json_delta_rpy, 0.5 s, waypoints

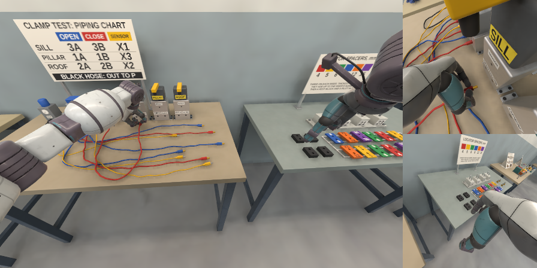R 541 -393 257, 14 17 -98, 50 -86 -7, 60, tips 22 3 153, 21 113 154, 9 54 92. L 940 310 31, 27 -31 -91, 1 -94 33, 0, tips 24 -42 134, 27 -70 136, 9 -56 81. Base. Head -4 40. Camera 227 -6 532, 76 -5 -64, -7 -100 0

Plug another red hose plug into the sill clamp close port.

{"right": {"position": {"x": -1.1, "y": -0.2, "z": 0.6}, "rotation": {"roll": 0.1, "pitch": 0.0, "yaw": -0.5}, "thumb": {"thumb_x": -0.2, "thumb_y": 0.0, "thumb_z": 0.0}, "index": {"index_x": 0.0, "index_y": 0.2, "index_z": 0.0}, "middle": {"middle_x": 0.0, "middle_y": 0.4, "middle_z": -0.4}}, "left": {"position": {"x": 10.0, "y": -0.7, "z": 0.0}, "rotation": {"roll": 0.0, "pitch": -0.6, "yaw": 0.0}, "thumb": {"thumb_x": 0.2, "thumb_y": -4.0, "thumb_z": -1.8}, "index": {"index_x": 0.7, "index_y": 4.5, "index_z": -2.4}, "middle": {"middle_x": 0.0, "middle_y": 0.0, "middle_z": 0.1}}, "base": {"forward": 0.0, "left": 0.1, "turn_left": 0.0}, "head": {"pan": -0.9, "tilt": 0.0}}
